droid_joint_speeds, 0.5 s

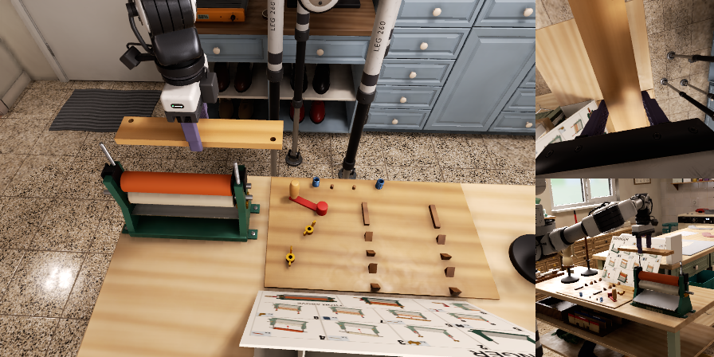R joints 66 107 -80 108 110 -93 116, 692 -69 284, 0 0 -100, -95 -32 0, 55. Torso joints 662. Base. Camera 1031 214 707, -55 -25 -80, -38 92 -2

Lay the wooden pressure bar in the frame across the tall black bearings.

[0.00, -0.11, -0.11, -0.28, -0.15, -0.01, -0.30, 0.58, 0.000, 0.000, 0.000, 0.000]
